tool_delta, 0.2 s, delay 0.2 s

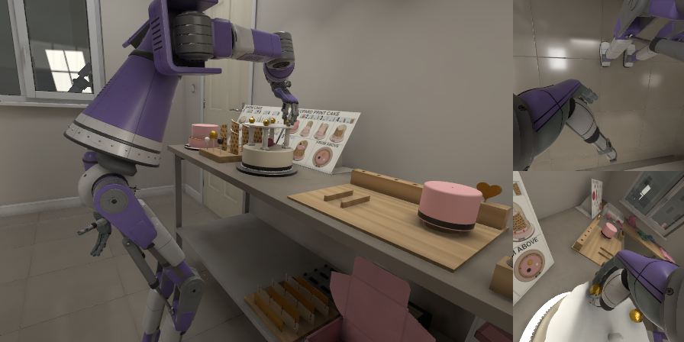R 137 66 1161, 0 100 0, 53 0 -85, 20, tips 15 29 124, 24 64 125, 6 63 125, -10 43 56. L -600 545 941, -22 40 -89, -25 -91 -35, 96, tips 15 12 123, 21 -106 124, 4 -106 125, -13 -107 122. Base. Camera 1079, 1 24 97, 100 -6 0

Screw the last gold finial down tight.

R501500500501500397508t500496500i500503500m500504500r500500500 L500500500500500500500 B500500500
